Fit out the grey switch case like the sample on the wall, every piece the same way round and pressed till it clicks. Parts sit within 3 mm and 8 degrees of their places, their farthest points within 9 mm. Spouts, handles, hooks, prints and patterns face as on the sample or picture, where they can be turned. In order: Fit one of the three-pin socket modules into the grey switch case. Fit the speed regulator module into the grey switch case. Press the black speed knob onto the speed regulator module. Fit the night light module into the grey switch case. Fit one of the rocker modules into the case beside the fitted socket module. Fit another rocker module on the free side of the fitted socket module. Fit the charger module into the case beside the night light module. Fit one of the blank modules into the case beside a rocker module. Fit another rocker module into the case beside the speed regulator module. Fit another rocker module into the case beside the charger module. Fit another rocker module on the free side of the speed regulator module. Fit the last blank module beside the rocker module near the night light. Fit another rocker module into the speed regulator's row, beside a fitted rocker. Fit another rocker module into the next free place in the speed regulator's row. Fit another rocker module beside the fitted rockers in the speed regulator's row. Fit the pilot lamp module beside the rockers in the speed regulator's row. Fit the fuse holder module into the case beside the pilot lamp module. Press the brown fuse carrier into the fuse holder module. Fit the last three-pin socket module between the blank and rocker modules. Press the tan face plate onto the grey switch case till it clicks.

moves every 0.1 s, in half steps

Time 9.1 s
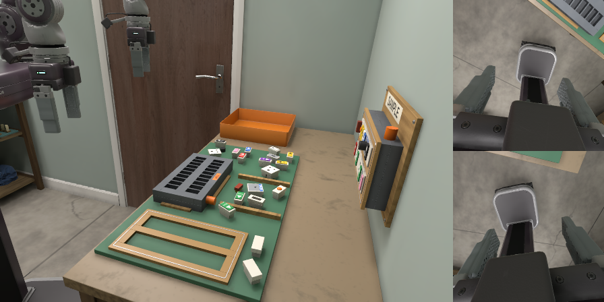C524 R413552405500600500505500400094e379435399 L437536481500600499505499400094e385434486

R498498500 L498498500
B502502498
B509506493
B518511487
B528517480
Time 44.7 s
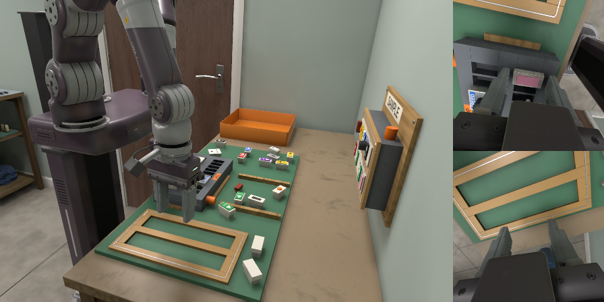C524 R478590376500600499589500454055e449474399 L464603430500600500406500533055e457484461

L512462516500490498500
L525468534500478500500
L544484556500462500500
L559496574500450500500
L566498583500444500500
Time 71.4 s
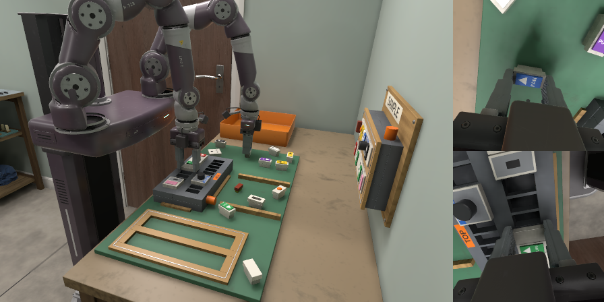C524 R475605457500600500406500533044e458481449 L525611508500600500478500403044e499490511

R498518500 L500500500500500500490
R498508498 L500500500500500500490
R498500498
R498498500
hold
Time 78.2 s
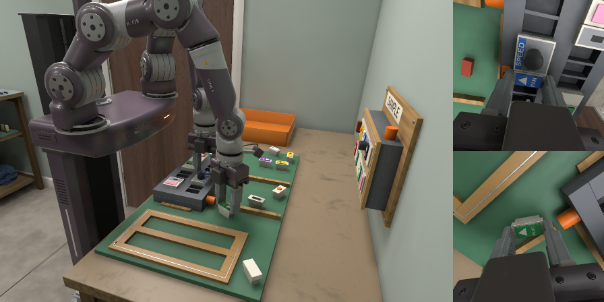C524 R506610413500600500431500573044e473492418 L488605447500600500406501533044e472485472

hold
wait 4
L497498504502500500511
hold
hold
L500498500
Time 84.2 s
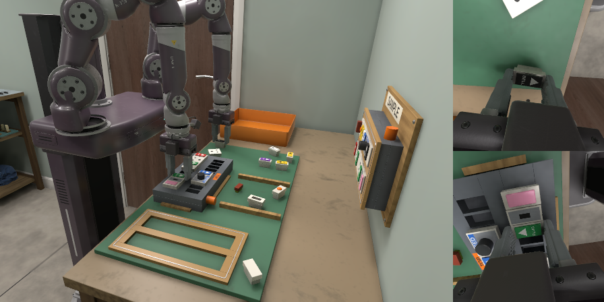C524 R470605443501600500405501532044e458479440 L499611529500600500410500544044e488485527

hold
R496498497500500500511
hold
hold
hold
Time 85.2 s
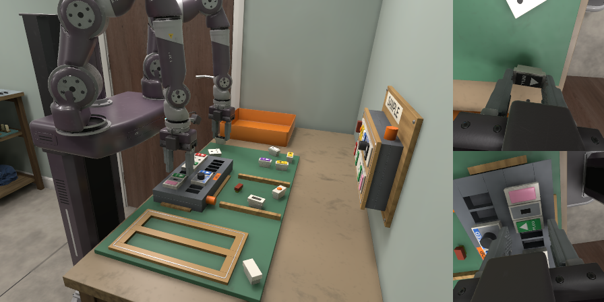C524 R470600443500600500406501533055e454475439 L500605529500600500410500543044e483480526

R507476481500504500500e483486491 L494422477500478500500e449440476
R515492468500510500500 L490446460500464502500
R526498453500514500500 L491472444500450502500
R531500444500516500500 L489492431500438502500
R534500439500518500500 L486498425500432500500
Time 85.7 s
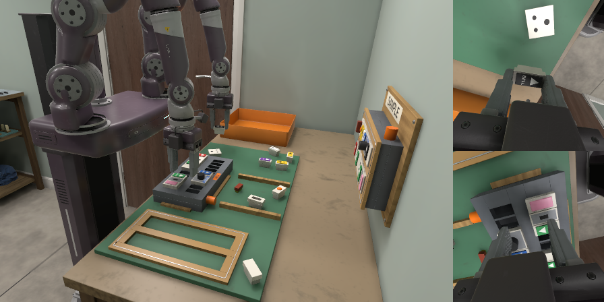C524 R475597433500600500409500542055e454474431 L497593518500600501400500507044e473470517

R532500436500520500500 L486500423498430500500
R532500436498518500500 L486500423498428500500
R534498439498518500500 L484500423498428500500
R536498439498518500500 L484498423498428500500
R534500437498518500500 L486500423498430500500
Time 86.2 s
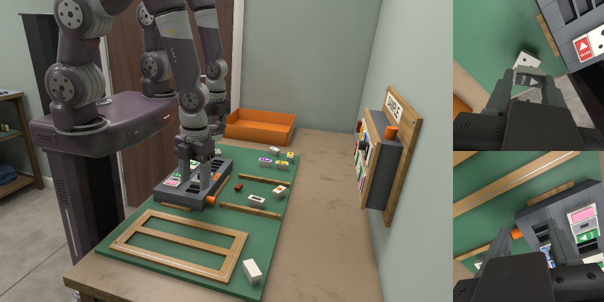C524 R485597416500600500418499557055e458476420 L494593497500600501416501445044e471470506

R534500437498520498500 L486500423498430500500
R534500437498520498500 L484500423498428500500
R534498439498518500500 L484500423498428500500
R534498439498518500500 L486500423498428500500
R534500439498520500500 L486500425496428499500
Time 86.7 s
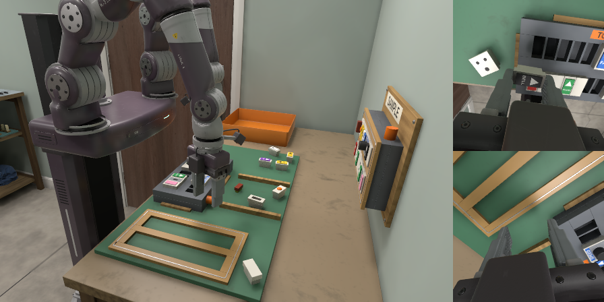C524 R494597399500600500429500570055e461480411 L490593477500600502467502405044e469472495

R534500439498520500500 L486500425496428499500
R534498439500518500500 L484498425498430500500
R534498439500518498500 L484498423498430500500
R534500439498518498500 L486500423498428500500
R534498439498518500500 L486500425498428500500
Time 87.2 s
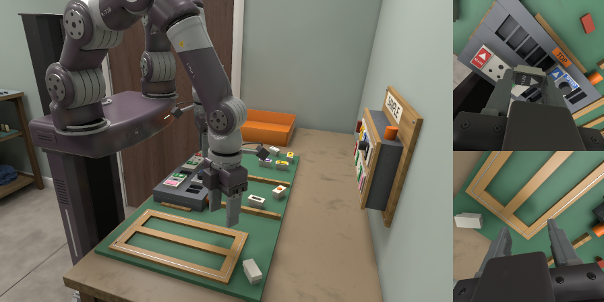C524 R504597382500600501443500582055e465486401 L486593457501600501532501405044e467475484

R534498441498518500500 L486500425498430500500
R534498441498520500500 L486500425498430500500
R534502441498520500500 L486500425498428500500
R531506442498518500500 L487500429498430500500
R528514450498514498500 L490504438498440500500
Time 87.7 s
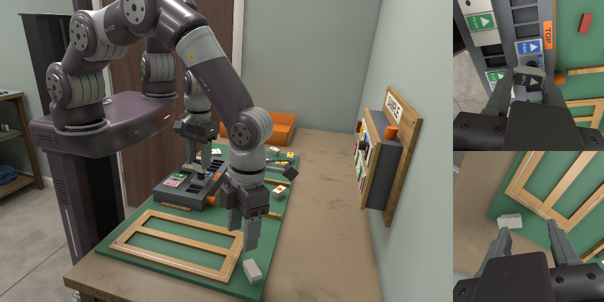C524 R513598366499600500458499591055e469495393 L483593437500600501583501444044e465480473

R523518459498512498500 L490506450498452500500
R514516476498508500500 L493504468498468500500
R507510491498504500500 L496502485498484500500
hold
R500498502
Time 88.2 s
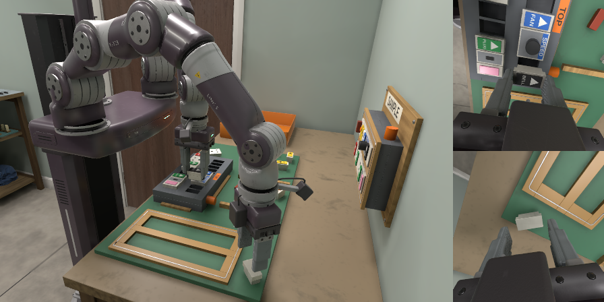C524 R517601359500600500464500593055e471502389 L481594429500600500594500467044e464483468

R498498502
hold
hold
hold
R499496506
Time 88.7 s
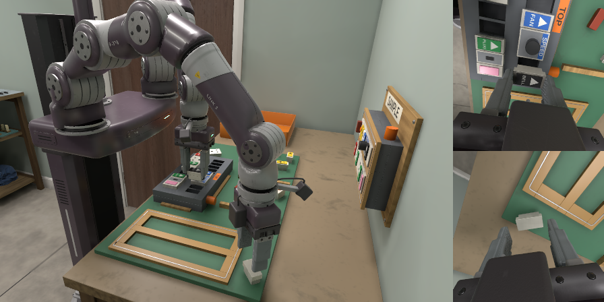C524 R517601359500600500464500593055e471502389 L481594429500600500594500467044e464483468

L499498506
hold
hold
hold
R498500502 L497506504
R498504502 L497512504
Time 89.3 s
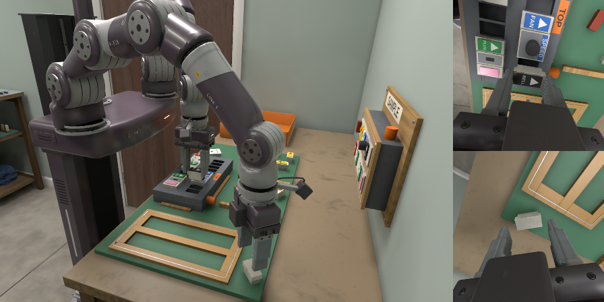C524 R517601359500600500464500593055e471502389 L481595429500600500594500467044e464483468

R498510502 L497518504
R498518502500502500500 L499522504
R496522501 L499524504
R498524502 L500522502
R498522502 L498522502
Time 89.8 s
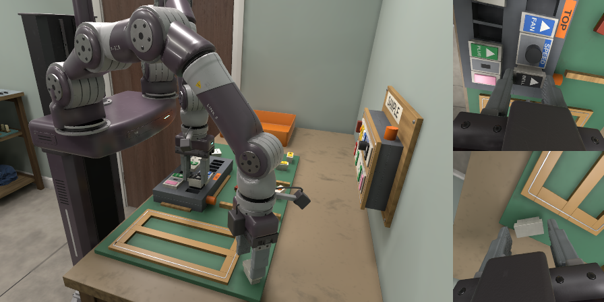C524 R516607359500600500465500594055e472505388 L481601429500600500594500467044e465487466

R497520504 L497522504
R500512502 L497522504
R500508502500500500460 L497526504
R500502502500500500460 L499524504
R500500502500500500460 L499528504
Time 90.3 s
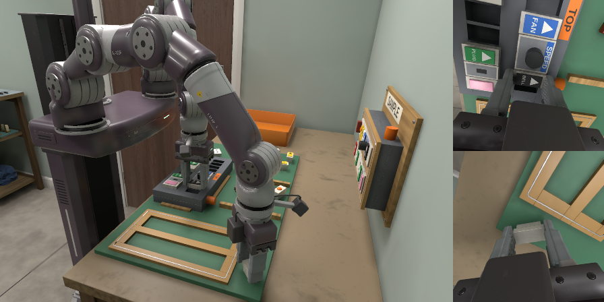C524 R516610359500600500465500594044e473508388 L481605429500600500594500467044e466490464

R500500500500500500490
R500500500500500500490
R500500500500500500490 L497510504
L497500504
L497498504
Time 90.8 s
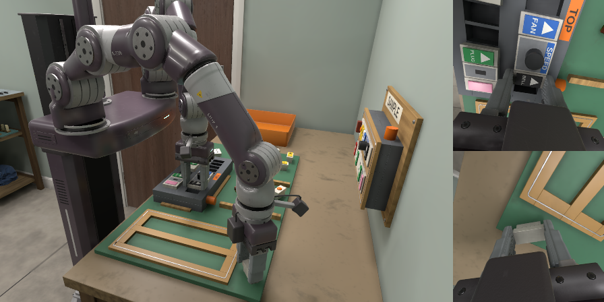C524 R516610359500600500465500594044e473508388 L481605429500600500594500467044e466490464

hold
hold
L497498504500500500511
hold
hold
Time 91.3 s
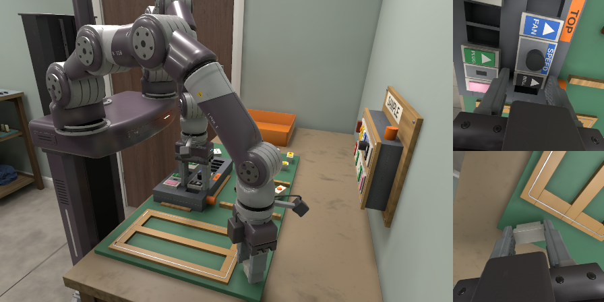C524 R516610359500600500465500594044e473508388 L481605430500600500594500467055e466490464

hold
R500494502 L500490500
R500482502 L500480500
R497456504 L501470504
R497424508 L501464508
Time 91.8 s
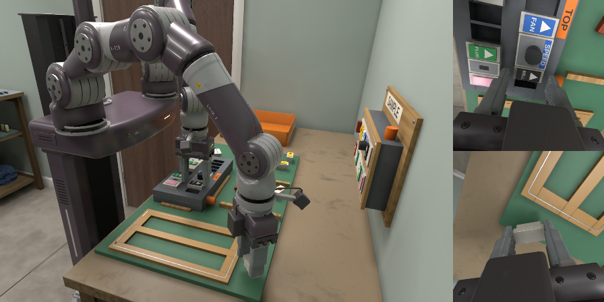C524 R516606359500600500465500594044e472504388 L482601429500600500594500467055e466487466

R491414517500494500500 L509468518500502500500
R483432532500488500500 L525484534500506500500
R474458547500482500500 L544496554500510500500
R468482562500478502500 L559498574500512500500
R462494571502474502500 L569498588500516500500
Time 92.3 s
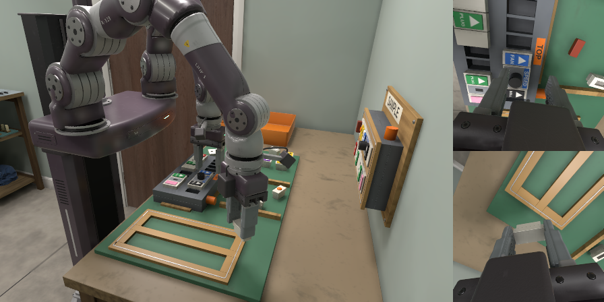C524 R510592371500600499451501587044e466489396 L492597442500600499591500459055e470483473

R460498575502472500500 L574498593502518500500
R460498575502472500500 L576500593502516498500
R458498574500472500500 L576500595500516498500
R458498574500472502500 L576498595500518498500
R458498576502472502500 L576498595502518498500
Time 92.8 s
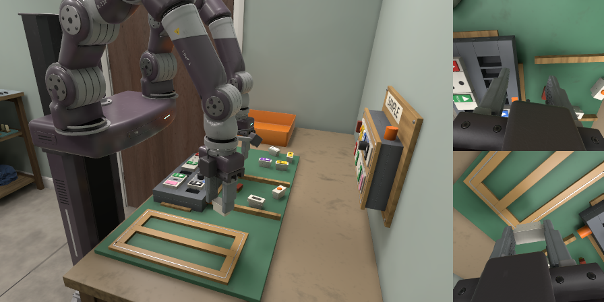C524 R500592390500600499430501572044e461481406 L513597467500600499583500445055e482481487

R460498575502472500500 L576500595502516498500
R460498575502472500500 L576500593502516498500
R458498574502472500500 L576500593502518498500
R458498574502472500500 L576500595502518498500
R458500572500472500500 L576500593502516498500
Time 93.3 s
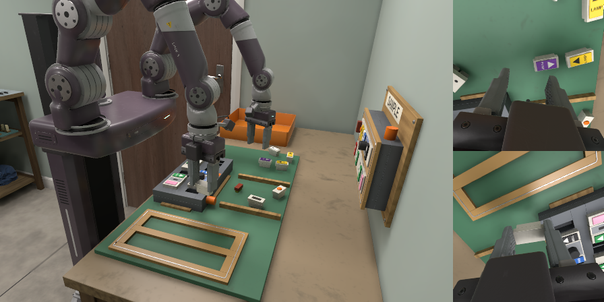C524 R490592408501600500416501554044e456475417 L532598489500600499575500434055e494484502

R460500573500472502500 L576502593502516498500
R463502567502474502500 L569510586500516498500
R469504556502478500500 L559518572500514498500
R475506541502484500500 L544520552502510498500
R484506524502492500500 L524514528
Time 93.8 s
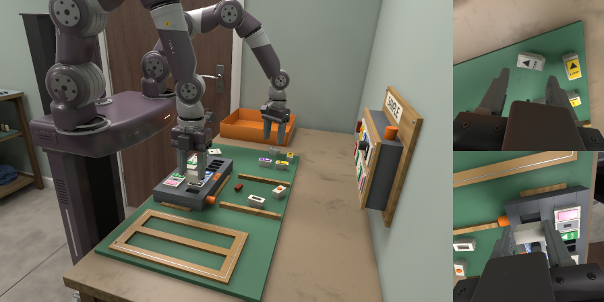C524 R481593424500600499406500534044e453473426 L550601510499600500565500424055e504492513

L510506512
R496500501
hold
R498498500500498500500
hold
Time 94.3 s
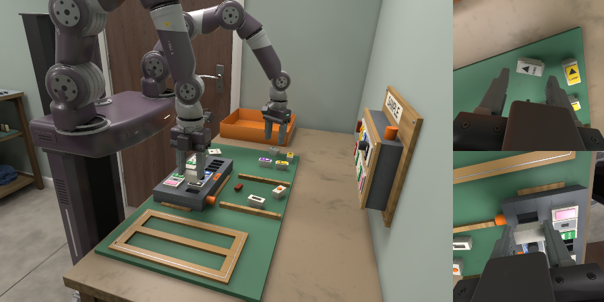C524 R481593425500600500405500533044e453473426 L551602511500600500565500424055e505493514

R498500500500500500500
hold
hold
R498498500 L496498497
hold
L498498498
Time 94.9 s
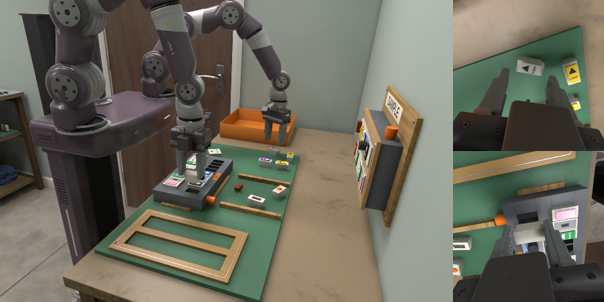C524 R481594425500600500406500533044e453473426 L551602510500600500565500424055e505493514

hold
hold
R499504496 L498500500500502500500
R499512494 L498504500
R499520494 L500512500
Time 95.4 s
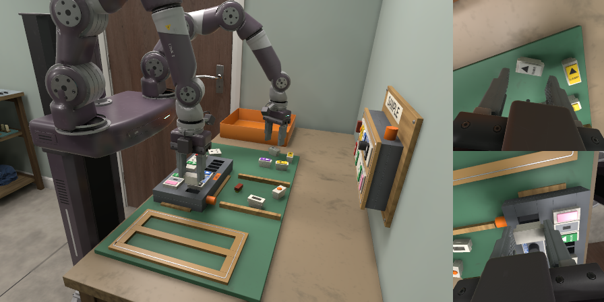C524 R481595424500600500406500533044e454474426 L551602510500600500565500424055e505493514

R498524498 L500518498
R498524500 L498522498
R498522500 L498524500
R498522500 L500524500
R498524500 L498522500
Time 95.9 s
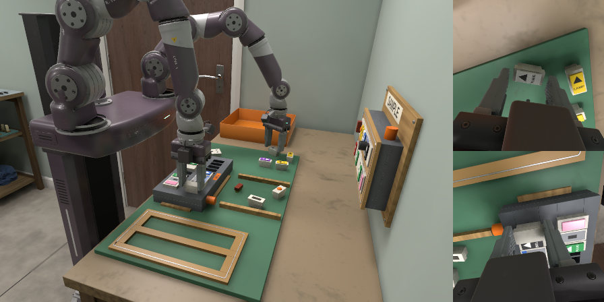C524 R481602424500600500406500533044e459479425 L551609510500600500565500424055e507498513

R498524500 L498514500
R498526500 L498506500500502500460
R498524500 L498502500500502500460
R498528500 L500500500500500500460
L500500498500500500490
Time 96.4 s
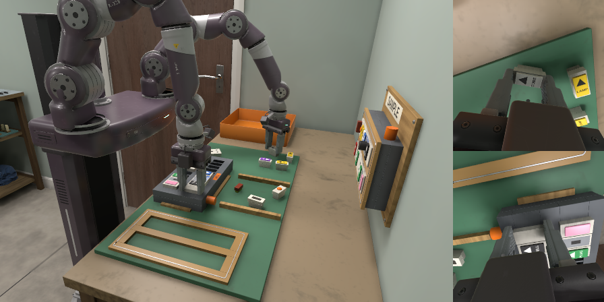C524 R481605424500600500406500533044e462481425 L551611510500600500564500423044e508500513

L500500498500500500490
R496510499 L500500498500500500490
R496500499
R496498499
hold
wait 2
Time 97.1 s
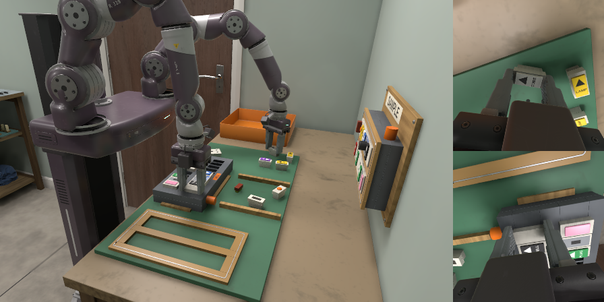C524 R481605424500600500406500533044e461481425 L551611510500600500564500423044e508500513

R498498500500500500511
hold
R498498500
hold
R498496500 L498498500
R498486500 L498488500
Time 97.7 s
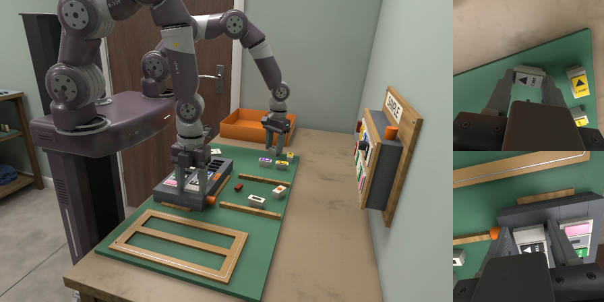C524 R481604424500600500406500533055e461481425 L551611510500600500564500423044e508499513

R498474500 L498472500
R498464498500498500500e484472499 L496440497500502500500e492488501
R495460495500494500478 L491416494500508500500
R490474484500486500500 L478422482500522500500
R486490473500478500500 L466444470500536500500
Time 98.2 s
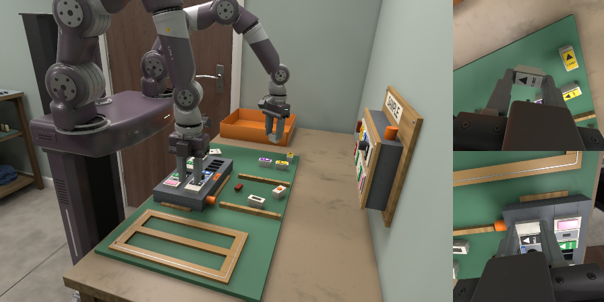C524 R480597422500600500403500526033e456474424 L548595508500600500555500416044e501489513

R481498465500468500500 L456470457500554502500
R476500458500460500500 L446490447500566502500
R473500453500458500500 L438498444500572502500
R473498451500456500500 L436498441500574500500
R473498453500454500500 L436498441500574500500
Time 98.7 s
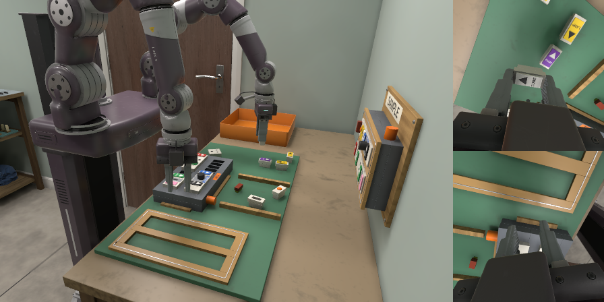C524 R474597410500600501401500488033e453474417 L534593494501600501495501400044e492482506

R473500453498456500500 L438498444500574502500
R473500453498456500500 L438498444500574502500
R473498451500456502500 L438498442498574502500
R473498451500456502500 L438500442498574502500
R473500453498454500500 L436500441500574502500
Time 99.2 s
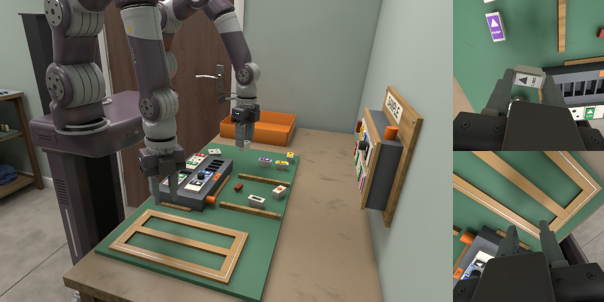C524 R467597397500600500414500449033e449473408 L517593478501600501433501426044e483479498

R473500453498454500500 L438498444500574502500
R473498453500456500500 L438498444498574502500
R475498454500456500500 L438500444498574502500
R475500454498456500500 L438500442500574502500
R475502452498456500500 L438500444500574502500
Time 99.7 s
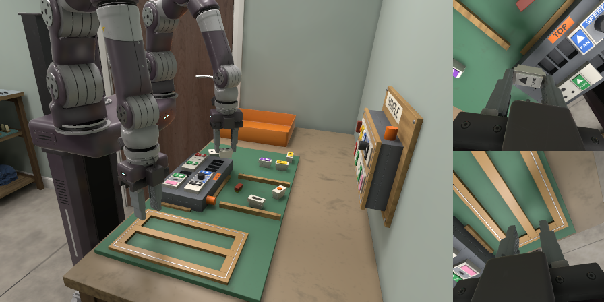C524 R461597385501600501438501421033e444474399 L503593465500600501402501479044e475477489

R475506454498456502500 L440500444498572502500
R478512460498462502500 L447502451498564502500
R483518469498470500500 L457504463500550502500
R489516482500480500500 L473506476500532502500
R493510491500490500500 L486504488498516500500
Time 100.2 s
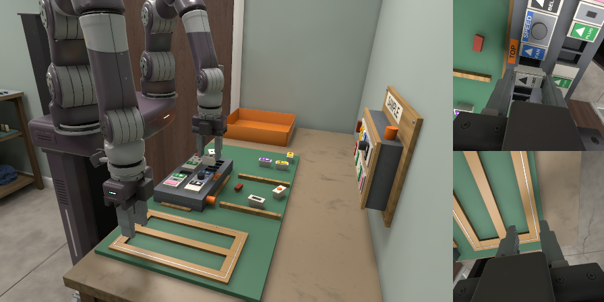C524 R456601375500600501467501406033e442477391 L490594453500600501405500531044e469478482

L494500497498506500500
R498500502
hold
hold
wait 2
L499500504
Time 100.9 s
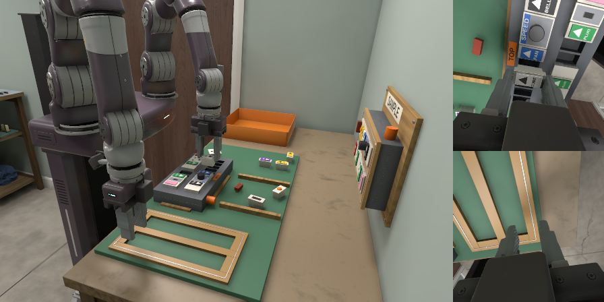C524 R456601375500600500467500406033e442478391 L490594452500600500405500533044e468478482

L499500506
hold
hold
hold
L498504500500502500500
L498512500
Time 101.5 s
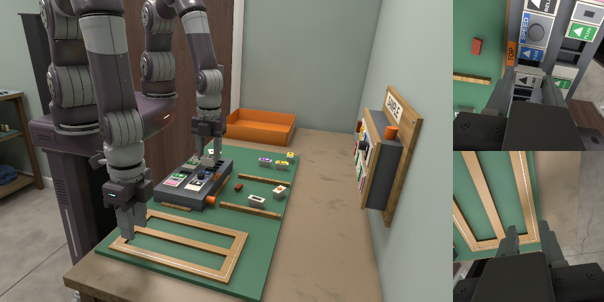C524 R456601375500600500467500406033e442478391 L490595453500600500406500533044e469478482

L500518500
L500522502
L498524502
L498524502
L500524502
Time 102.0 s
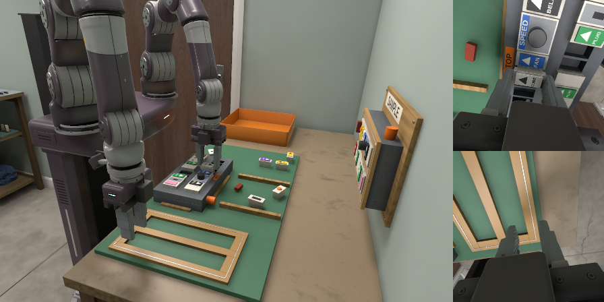C524 R456601375500600500467500406033e442478391 L490602452500600501406500533044e471482479

L499522504
L498524502
L498524502
L498524502
L498526502
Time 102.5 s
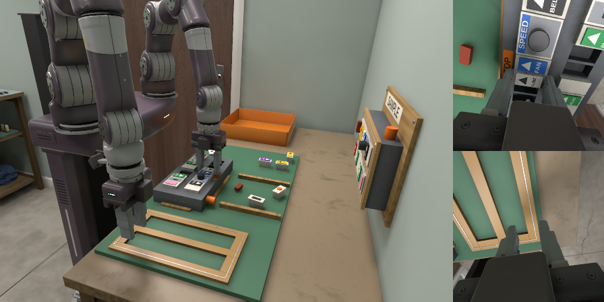C524 R455601375500600500467500406033e442478391 L490605453500600500406500533044e473485477

L498520502
L498518502
L498510502
L498500502
L498498502
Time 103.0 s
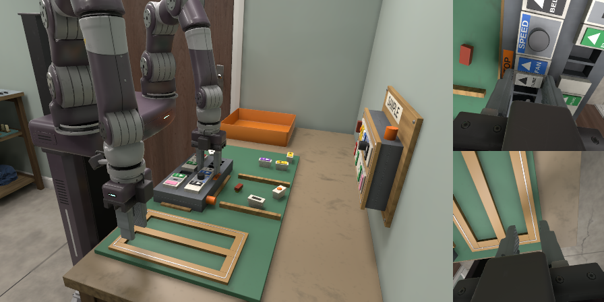C524 R456601375500600500467500406033e442478391 L490605453500600500406500533044e472485477

hold
hold
L498498502500500500511
hold
hold
hold
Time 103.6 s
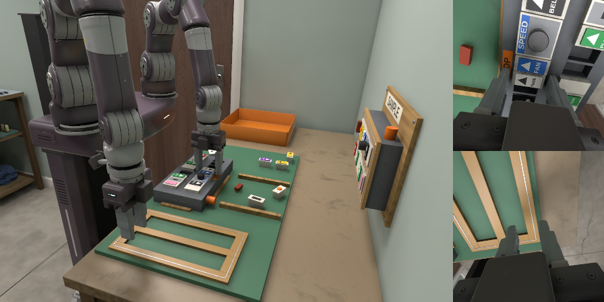C524 R456601375500600500467500406033e442478391 L490605453500600500406500533055e472485477

L500492502
L500480502
L500468502
L503462505
L519468511
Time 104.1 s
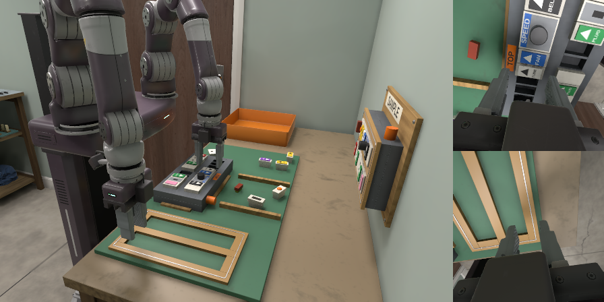C524 R456601375500600500467500406033e442478391 L491598453500600500406500533055e471481480

L539484520500498500500
L566496531500496500500
L589500540500496500500
L604500547500496500500
L608500549500494500500
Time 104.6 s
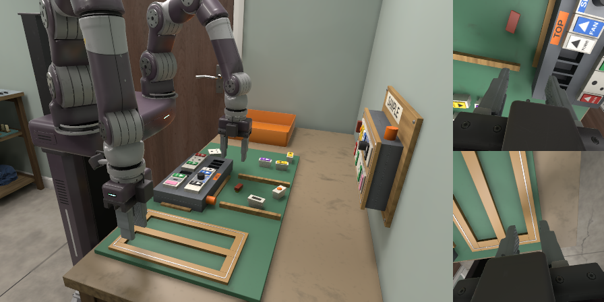C524 R456601375500600500467500406033e442478391 L509597461499600500405499531055e481482486

L610500550500494498500
L610500550502494498500
L610500550502494498500
L610504550500494498500
L600510546
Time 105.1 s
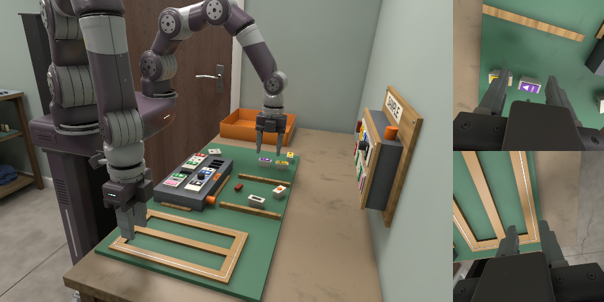C524 R456601375500600500467500406033e442478391 L539598473499600500403499525055e497490493

L585518540501496496500
L562520528
L534516516500498498500
L515508508
hold
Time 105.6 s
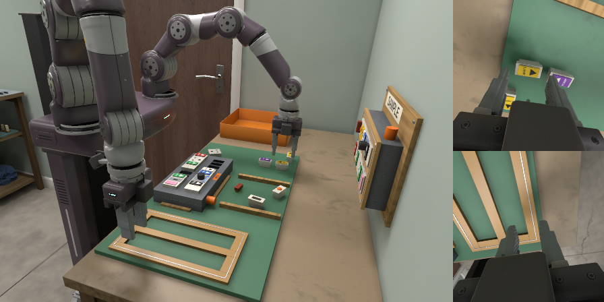C524 R456601375500600500467500406033e442478391 L553602479499600500403499524055e505499497

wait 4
L498500500
hold
L498498500
hold
hold
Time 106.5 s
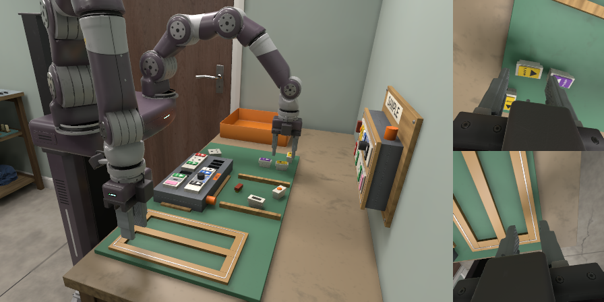C524 R456601375500600500467500406033e442478391 L553602479500600500403500523055e505499496

L498502500
L500508498
L501518496500498500500
L501526496
L498530498
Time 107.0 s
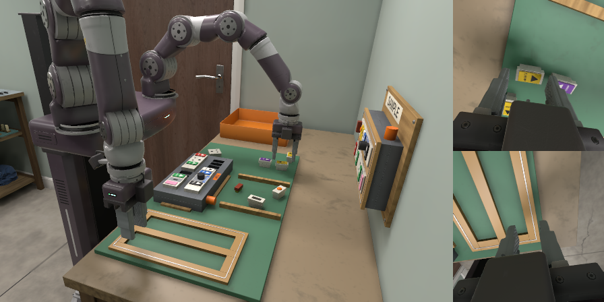C524 R456601375500600500467500406033e442478391 L554606478499600500403499523055e506502495

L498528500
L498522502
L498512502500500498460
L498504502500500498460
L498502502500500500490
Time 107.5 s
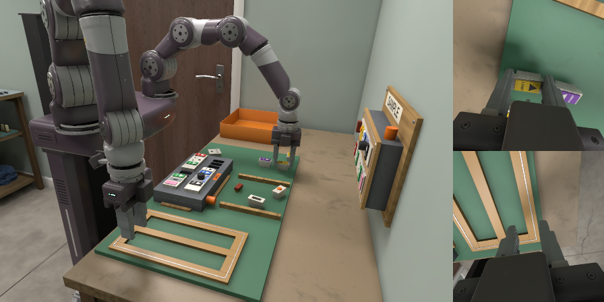C524 R456601375500600500467500406033e442478391 L554611478500600500403500523044e507505495

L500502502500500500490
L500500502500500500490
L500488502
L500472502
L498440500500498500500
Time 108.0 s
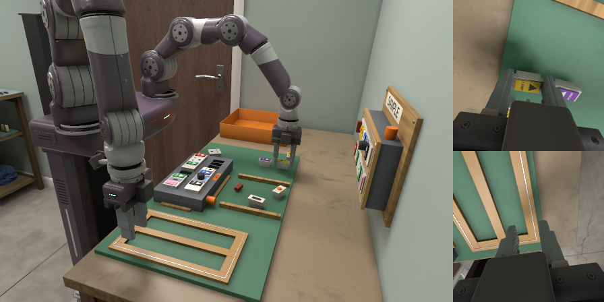C524 R456601375500600500467500406033e442478391 L554608478500600500403500523044e507503495

L492416499500492500500
L482424497500478500500
L473446494500464500500
L463472488500448502500
L454490487500438502500
